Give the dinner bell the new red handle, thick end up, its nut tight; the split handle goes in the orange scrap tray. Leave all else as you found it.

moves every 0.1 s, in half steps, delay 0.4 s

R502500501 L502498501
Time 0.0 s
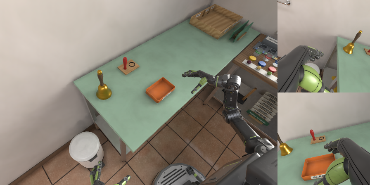C555 R586671385422560484468484593096t515488623i521606624m504606625r487607622l472604602e665714356 L488662269529561574593499463096t515512623i521394624m504394625r487393622l472396602e517680168

hold
Ri501500500r500489501l500498501
Ri502500500m501500500r500458494l502476507
Rm502500500r502436467l506446496
Rm502500500r503448447l507438468
Ri501500500r502475456l504462454
Rl502488462
Rl500500484
Rr500501495l501500495
R500496502 L500494502
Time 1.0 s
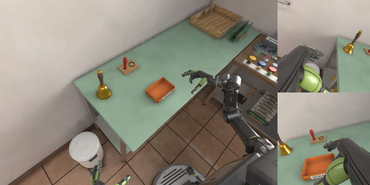C555 R586671385422560484468484593096t515488623i523606624m506606625r489543592l477551598e665714356 L488662269529561574593499463096t515512623i521394624m504394625r487393622l472396602e517680168

R500486502e500488500 L500486502e500488500
R500474500l500500499e500474500 L502474501e502474500
R502462500e500464500 L502462501e502464500
R502454501e499456502 L502454500e497460503
R502448501e497450505 L502446500e495456505
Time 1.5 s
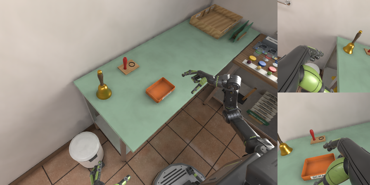C555 R586671385422560484468484593096t515488623i524605624m506606625r490540567l479539560e665714356 L488661269529561574593499463096t515512623i521394624m504394625r487393622l472396602e517680168

R502456501e499458502 L502454501e499458502
R502462501e500462500 L500460502e498462500
R502462501e500462500 L500458502e498462500
R500460502e500462500 L502458501e500462500
R502464501e501464498 L502462501e501462498
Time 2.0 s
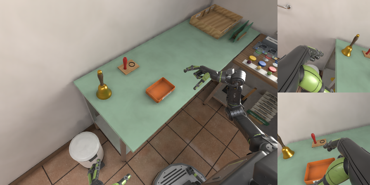C555 R586660385422560484468484593096t515488623i524605624m506606625r490540566l479539560e665704357 L488651269529561574593499463096t515512623i521394624m504394625r487393622l472396602e517670168

R502460500e501462498 L502460500e503460497
R502454500e500456500 L502454500e500458500
R502454501e500456500 L502454501e500456500
R502456501e500456500 L502454501e500456500
R502456501e500458500 L502456501e502456500
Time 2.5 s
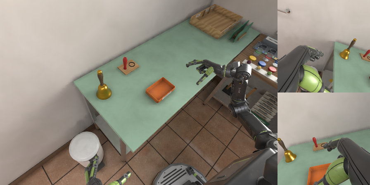C555 R586650385422560484468484593096t515488623i524605624m506606625r490540566l479539560e665694357 L488641269529561574593499463096t515512623i521394624m504394625r487393622l472396602e516660169

R502458500e500458500 L502456500e502458500
R502460500e502460500 L502458500e502460500
R502460500e502460500 L502458500e502460500
R502464501e501464498 L502464501e503462497
R502474501e503474495 L502474501e507468494
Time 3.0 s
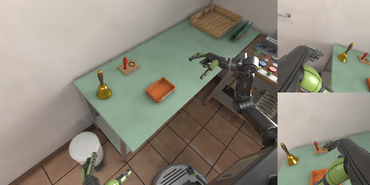C555 R586638385422560484468484593096t515488623i524605624m506606625r490540566l479539560e665682357 L488629269529561574593499463096t515512623i521394624m504394625r487393622l472396602e516648169

Le505482497
R504496499 L504494499
hold
hold
hold
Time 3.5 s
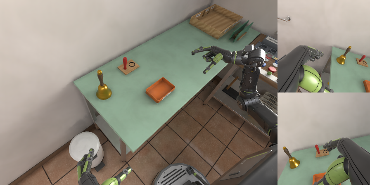C555 R586629385422561484468484593096t515488623i524605624m506606625r490540566l479539560e665672356 L488620269529561574593499463096t515512623i521394624m504394625r487393622l472396602e517638168

hold
B505503500
B514510501
B525519501
B535526502
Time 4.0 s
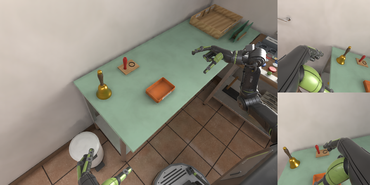C555 R586629385422560484468484593096t515488623i524605624m506606625r490540566l479539560e665672356 L488619269529561574593499463096t515512623i521394624m504394625r487393622l472396602e517637168

B544532502
B549535503
B550536502
B548535502
B544532502
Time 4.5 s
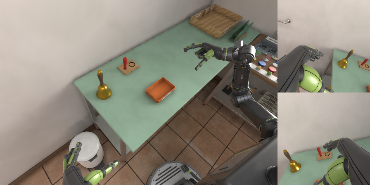C555 R573629391422560484468484593096t515488623i524605624m506606625r490540566l479539560e654672361 L475619274529561574593500464096t515512623i521394624m504394625r487393622l472396602e507637173

B536526502
B527519502
B516511501
hold
hold
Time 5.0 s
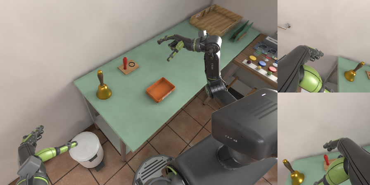C555 R542629404422561483467484593096t515488623i524605624m506606625r490540566l479539560e624672375 L445620287529561574593499464096t515512623i521394624m504394625r487393622l472396602e479637185

L507496496
hold
hold
hold
hold
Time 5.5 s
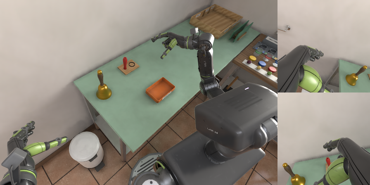C555 R537629407422560483467484593096t515488623i524605624m506606625r490540566l479539560e616672379 L440619289528561574594500465096t515512623i521394624m504394625r487393622l472396602e471637188

hold
hold
R504498499
R502498500499500502500
R500496498493498506500
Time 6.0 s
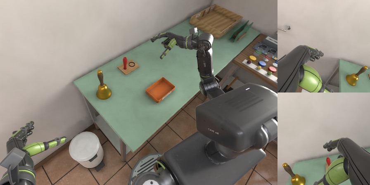C555 R536629407422561483467484593096t515488623i524605624m506606625r490540566l479539560e616672379 L439619290528561574594499465096t515512623i521394624m504394625r487393622l472396602e471637189

R497492497488498511500e506500499
R496488493485498514500e512500499
R496484491480496519500e514502499
R493480487473494525500e510504498
R490474482467492526500e512502499
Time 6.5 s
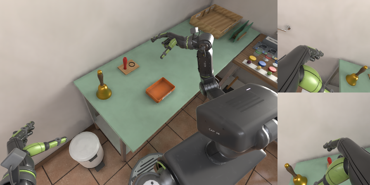C555 R536628406421558480467486593096t515488623i524605624m506606625r490540566l479539560e615672379 L439619289528561574594499465096t515512623i521394624m504394625r487393622l472396602e471637189

R486466477462490530500e512500499
R483460471458488533500e510498500
R481456465453486534500e506500499
R482450461445482536500e502500500
R482444459439480535500e502498501
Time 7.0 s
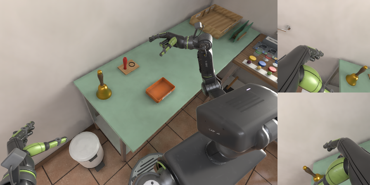C555 R533622402413534465463501593096t515488623i524605624m506606625r490540566l479539560e618672379 L440619289528561574594499465096t515512623i521394624m504394625r487393622l472396602e471637189

R486442460432476535500e500496502
R491440463426472534500e500496502
R495438472417470532500e500496502
R500440482410466530500e500496502
R504444491406462529500e500496502
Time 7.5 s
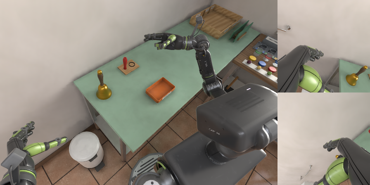C555 R527607391417483447445531577096t515488623i524605624m506606625r490540566l479539560e620672379 L440619289528561574594499465096t515512623i521394624m504394625r487393622l472396602e471637189

R505448503399460526500e500498502
R505456513394456523500e500496502
R504464526392452520500e500496502
R503476536389450518500e498496500
R496490542385450517500
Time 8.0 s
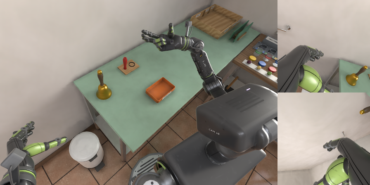C555 R527589386445424466417552518096t515488623i524605624m506606625r490540566l479539560e620670379 L439619289528561574594499465096t515512623i521394624m504394625r487393622l472396602e471637189

R488504546385448517500
R482516545385446517500
R473528543384446515500
R466538537386448515500
R459548528386452515500e491490506
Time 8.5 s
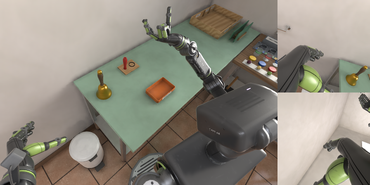C555 R526582398459416536421512440096t515488623i524605624m506606625r490540566l479539560e620669380 L439619289528561574594499465096t515512623i521394624m504394625r487393622l472396602e471637189

R455558519388454514500e491488506
R456566513391460516500e491488506
R457572508393466515500e489490505
R460576503394472513500e489488505
R463580499398478512500e491486504
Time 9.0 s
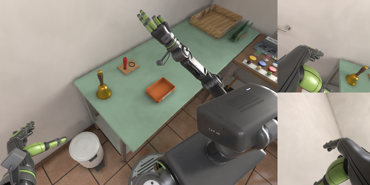C555 R516595409438475575458430442096t515488623i524605624m506606625r490540566l479539560e618667381 L439619289528561574594499465096t515512623i521394624m504394625r487393622l472396602e471637189

R468584493404484511500e491488504
R473584492407490508500e491488504
R481582488413496506500e491488504
R487578487419502505500e491488504
R490578486426508501500e491488504
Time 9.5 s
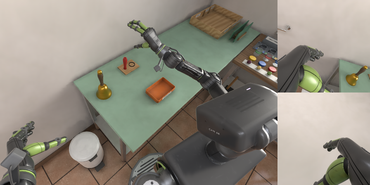C555 R503618410419531550476405521096t515488623i524605624m506606625r490540566l479539560e615664382 L439619289528561574594499465096t515512623i521394624m504394625r487393622l472396602e471637189

R496574484434510499500e491488504
R500568484440512500500e493490504
R505562486446514498500e495490503
R507554486454514497500e492490502
R509548487462514495500e492492502
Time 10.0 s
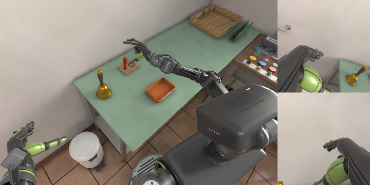C555 R498641405417553517481445581096t515488623i524605624m506606625r490540566l479539560e613662383 L439619289528561574594499465096t515512623i521394624m504394625r487393622l472396602e471637189

R510540489468514495500e494496501
R510532491474512496500e499494502
R508524492481508496500e496496501
R507516494487506499500e496496501
R505510497492504500500
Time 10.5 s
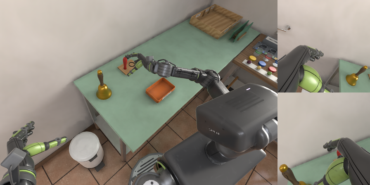C555 R499657401419559502492486599096t515488623i524605624m506606625r490540566l479539560e611660384 L439619289528561574594499465096t515512623i521394624m504394625r487393622l472396602e471637189

R504502499
hold
R502498500
hold
hold
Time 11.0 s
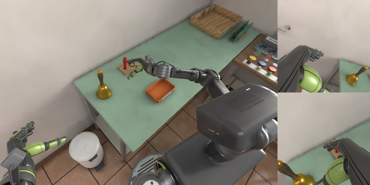C555 R500663399420560499499500600096t515488623i524605624m506606625r490540566l479539560e611659384 L439619289528561574594499465096t515512623i521394624m504394625r487393622l472396602e471637189

hold
R504498499
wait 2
R495508497t500504501i500495501m500495500 L506502515500502502500t500496501i500504501m500505500r500505500l500503502
R486520495 L508506535499506502500t500489501i500512501m500512500r500512500l500509505
R473536490t500504501m500495500 L514512558497510505500i500513501m500512500r500512500
R462548488t500506501i500497500m500499500 L517516578498514509500t500487500i500512500m500512500r500512500l501509504
R451562485t500502500i500499500m500499500 L518520594497520513500t500488500i500511500m500512500r500512500l501510503
R447570484i500501500e453532483 L520520602496526517500t500487500i500511500m500512500r500512500l501510502
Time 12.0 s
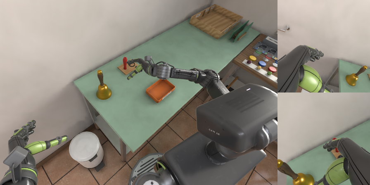C555 R499664399420560499499500600096t515490624i524602625m506604625r490540566l479539560e611659384 L440620291529561574593500464096t515510624i521397625m504396625r488396622l472397603e470637189

R445568484e450528481 L521518598496530519500t500488500i500511500m500512500r500512500l500508501
R446560488e447526478 L519516590496532519500t501484499i500506500m500503500r500505500l500505500
R448550490500500500500 L519514580496532519500t500498500i500503500m500504500r500504500l500504500
R453540495 L518514574496530519500t500494499i500506499m500504499l500504500
R466528496 L516514568496530519500t502475494i500517497m500511498
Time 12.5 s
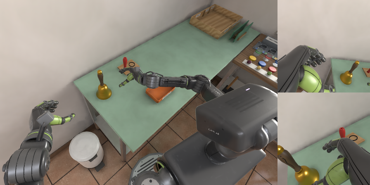C555 R487680396420560499499500600091t515494624i524600625m506601625r490540566l479539560e601667380 L444625314535567565584508447058t515490624i521417626m504417625r488416622l473414609e456634202

R479516499 L516512566494532520500t500493500i500504500m500502500
R492506500 L517508562494532520500t499508501i500495501m500498501
L516508560496530519500
L515508556496530519500
L515510554494532520500i500498500
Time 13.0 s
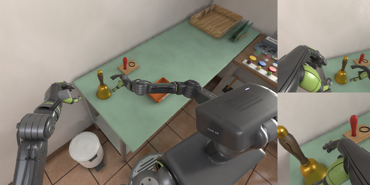C555 R474692394420561499498500600092t515494624i524601625m506601625r490540566l479539560e589673375 L448630335540577551562518424025t516469622i521432624m504427624r488422622l473420609e444635223

Re496500499 L513508553496532519500e492496572
L514508552496530519500
L514508550494530520500
L516508550494532520500
L514508550496532519500
